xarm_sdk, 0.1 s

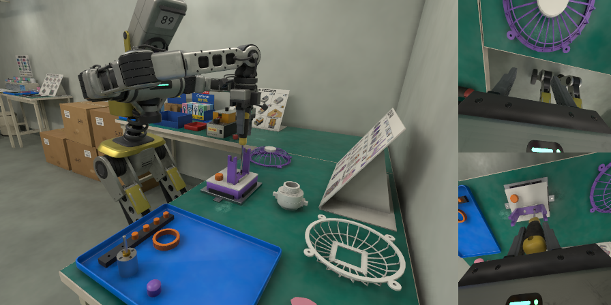R 502 -51 207, 0 0 -100, -6 100 0, 33. L 357 265 98, 1 0 -100, -1 -100 0, 70. Base. Camera 819 -695 375, -47 82 -33, 86 50 3
right.set_servo_cartesian([502.3, -50.7, 207.3, 179.7, 0.2, -176.4])
right.set_gripper_position(253)
left.set_servo_cartesian([357.2, 264.6, 98.4, -179.9, -0.3, -0.5])
left.set_gripper_position(541)
base.move(0.0, 0.0, 0.0)

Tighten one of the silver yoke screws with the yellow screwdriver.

right.set_servo_cartesian([502.3, -51.3, 203.7, 179.7, -0.1, -176.4])
right.set_gripper_position(0)
left.set_servo_cartesian([357.4, 264.3, 98.2, -179.9, -0.3, -0.5])
base.move(0.2, 0.0, 0.0)
